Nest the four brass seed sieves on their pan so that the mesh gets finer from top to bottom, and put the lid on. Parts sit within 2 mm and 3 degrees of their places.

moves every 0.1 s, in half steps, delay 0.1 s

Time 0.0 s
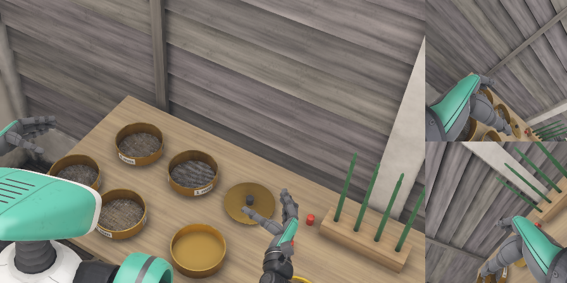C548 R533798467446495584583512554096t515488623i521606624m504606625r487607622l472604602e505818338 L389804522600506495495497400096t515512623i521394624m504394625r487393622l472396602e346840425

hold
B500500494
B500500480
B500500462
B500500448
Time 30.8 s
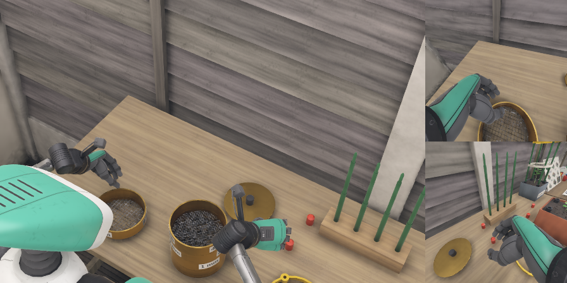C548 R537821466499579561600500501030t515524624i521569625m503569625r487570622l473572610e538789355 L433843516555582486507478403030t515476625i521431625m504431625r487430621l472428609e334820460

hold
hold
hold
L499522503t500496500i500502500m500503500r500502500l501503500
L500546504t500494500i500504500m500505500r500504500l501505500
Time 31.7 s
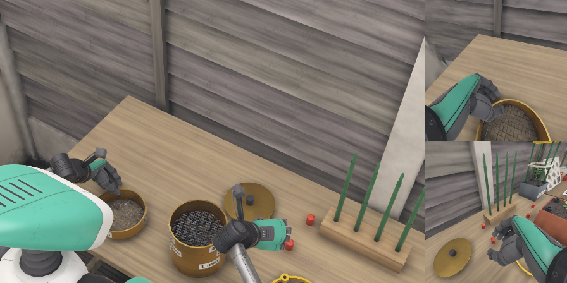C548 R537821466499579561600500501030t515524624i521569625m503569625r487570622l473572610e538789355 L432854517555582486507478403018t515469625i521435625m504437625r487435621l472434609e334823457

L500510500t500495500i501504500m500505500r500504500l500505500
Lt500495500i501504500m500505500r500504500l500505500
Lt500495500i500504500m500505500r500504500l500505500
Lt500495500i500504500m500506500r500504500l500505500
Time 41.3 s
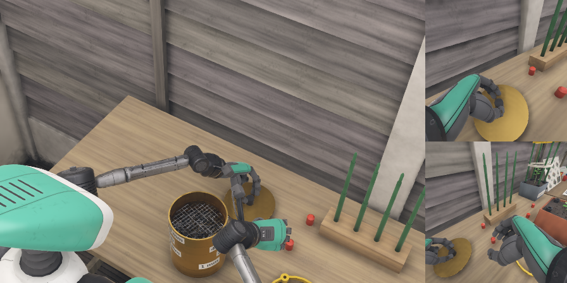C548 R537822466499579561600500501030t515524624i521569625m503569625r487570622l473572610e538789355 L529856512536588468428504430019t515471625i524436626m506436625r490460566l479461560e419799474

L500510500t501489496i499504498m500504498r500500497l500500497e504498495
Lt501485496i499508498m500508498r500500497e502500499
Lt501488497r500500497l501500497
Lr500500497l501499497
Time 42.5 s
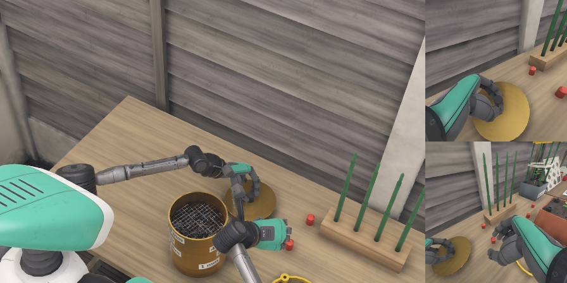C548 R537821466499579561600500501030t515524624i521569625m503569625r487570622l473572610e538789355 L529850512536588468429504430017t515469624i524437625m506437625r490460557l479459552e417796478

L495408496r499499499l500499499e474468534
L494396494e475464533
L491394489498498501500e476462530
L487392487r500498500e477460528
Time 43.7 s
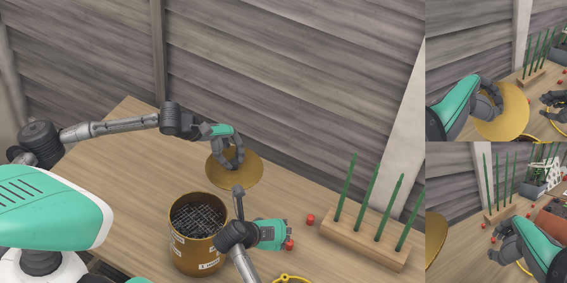C548 R537822466499579561600500501030t515524624i521569625m503569625r487570622l473572610e538789355 L511795493537587469430504428017t515469624i524437625m506437625r490457556l478458551e393780495

L428502422e443508513
L429516423498500501500e445510509
L437530433
L449538444
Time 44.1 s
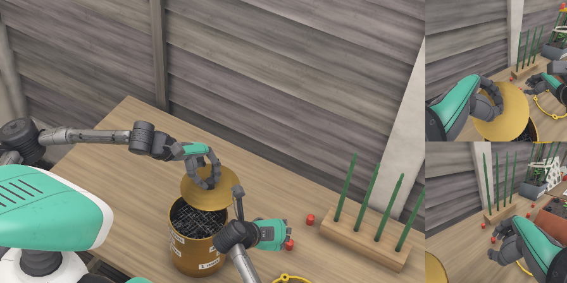C548 R537821466499579561600500501030t515524624i521569625m503569625r487570622l473572610e538789355 L496798477538587469431504428017t515469624i524437625m506437625r490457556l478458551e381782497

L466542462
L480538477
L492522491
L498508497
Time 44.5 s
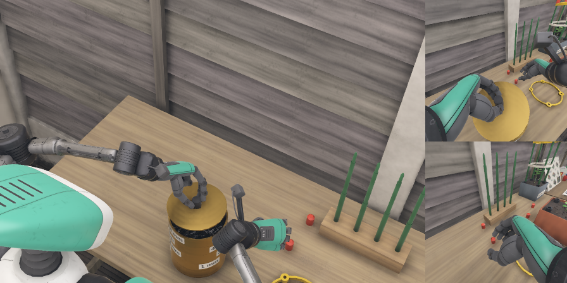C548 R537821466499579561600500501030t515524624i521569625m503569625r487570622l473572610e538789355 L491805471537587469431504428017t515469624i524437625m506437625r490457556l478458551e377787496

hold
hold
L504506495
L509516492
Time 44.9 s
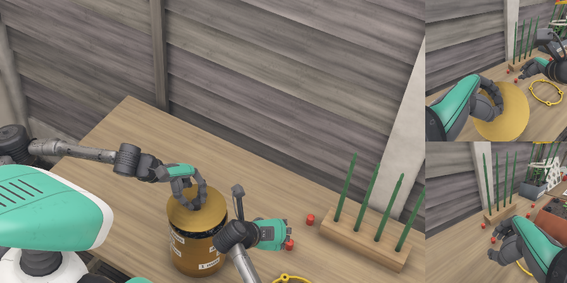C548 R537821466499579561600500501030t515524624i521569625m503569625r487570622l473572610e538789355 L491806471537587469431504428017t515469624i524437625m506437625r490457556l478458551e377787496

L508520493
L502518499
L498514501
L497512502
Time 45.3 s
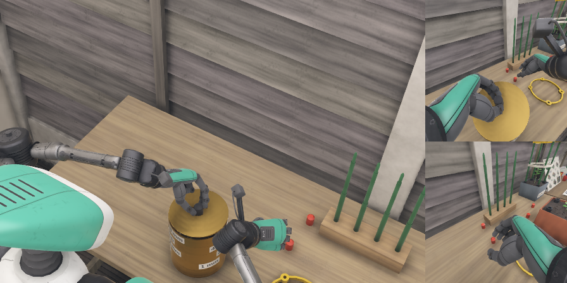C548 R537822466499579561600500501030t515524624i521569625m503569625r487570622l473572610e538789355 L492810470537587468431503428017t515469624i524437625m506437625r490457556l478458551e378789495

L498512501504500502500
L501510497506500506500
L502504496
hold
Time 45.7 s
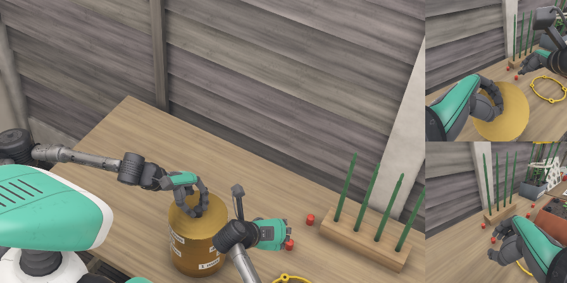C548 R537821466499579561600500501030t515524624i521569625m503569625r487570622l473572610e538789355 L492812470535589471430504428016t515469624i524437625m506437625r490457556l478458551e379789495

hold
L500500500t501491498i499504499m499504498
Lt500497499i500502499m500502499
Lt500501500i500499500m500499500
Lt500501500i500499500
L500498500t500502500i500498500m500498500
L500494500t500502500i500497500m500497500
L497474499t500506500i500494500m500493500r500501501l500501501e500480504
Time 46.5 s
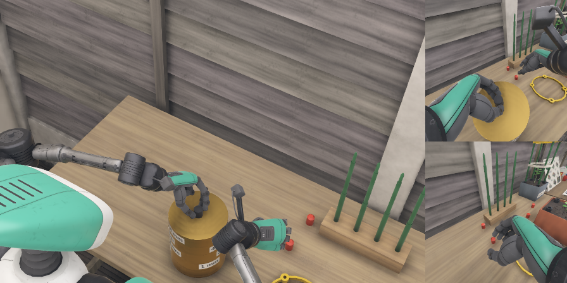C548 R537821466499579561600500501030t515524624i521569625m503569625r487570622l473572610e538789355 L492812470535589471430503428021t515471624i524435625m506435625r490457556l478458551e379789495

L490452499t500511500i500489500m500489500r500502504
L472438503t500516500i500485500m500485500r500501504l500501504
L452434505t500515500i500487500m500486500r500502504l500501503
L432440507m500491500r500501506l501501506
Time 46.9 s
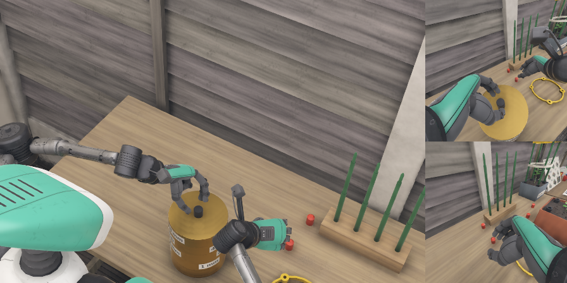C548 R537822466499579561600500501030t515524624i521569625m503569625r487570622l473572610e538789355 L488802471535589471431504428047t515484624i524422625m506422625r490459560l478460553e375783497

L417454509i500496500
L407470511r500499503l501501504
L402482511r500500502l500500502
L406492509r500500501
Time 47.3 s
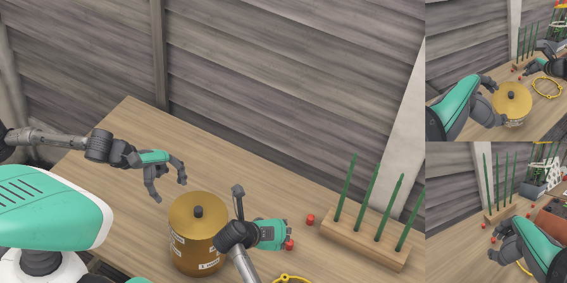C548 R537821466499579561600500501030t515524624i521569625m503569625r487570622l473572610e538789355 L470793473535589471431504428060t515491624i524416625m506416625r490460565l479461558e357780495

L412498508l500500501e396482466
L425502507
L440504505
L467504503
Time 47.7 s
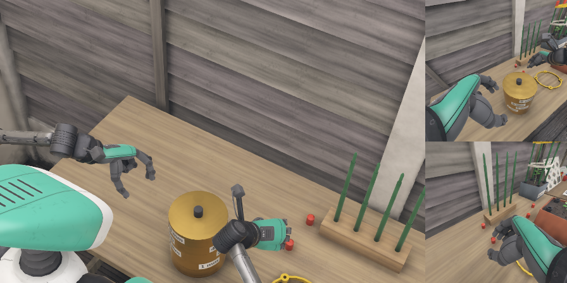C548 R537821466499579561600500501030t515524624i521569625m503569625r487570622l473572610e538789355 L453793475535589471431504428060t515491624i524416625m506416625r490460566l479461560e337777488

L489502502
hold
hold
hold
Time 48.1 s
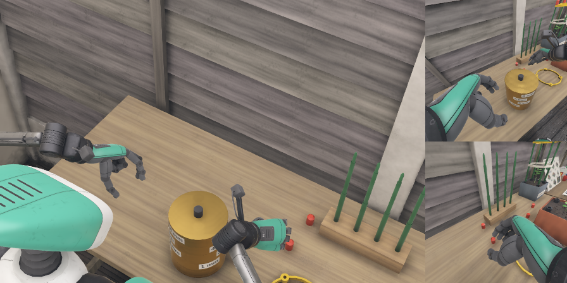C548 R537822466499579561600500501030t515524624i521569625m503569625r487570622l473572610e538789355 L450793475535589471430504428060t515491624i524416625m506416625r490460566l479461560e335777487

hold
hold
hold
hold
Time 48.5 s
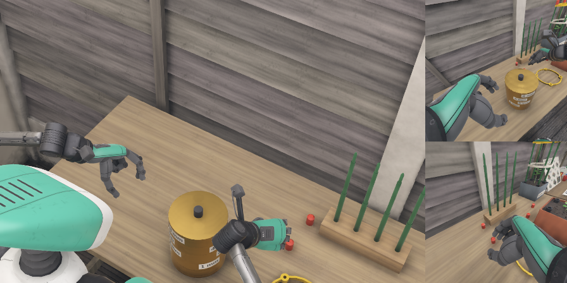C548 R537821466499579561600500501030t515524624i521569625m503569625r487570622l473572610e538789355 L450793475535589471430504428060t515491624i524416625m506416625r490460566l479461560e335777487

hold
hold
hold
hold
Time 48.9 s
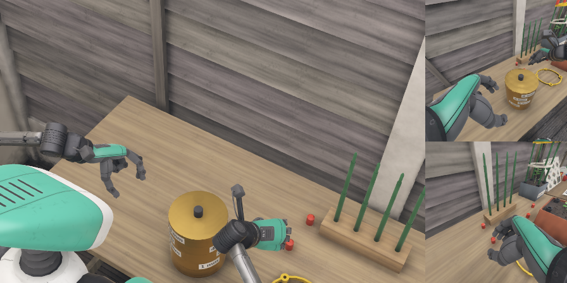C548 R537821466499579561600500501030t515524624i521569625m503569625r487570622l473572610e538789355 L450793475535589471430504428060t515491624i524416625m506416625r490460566l479461560e335777487

done
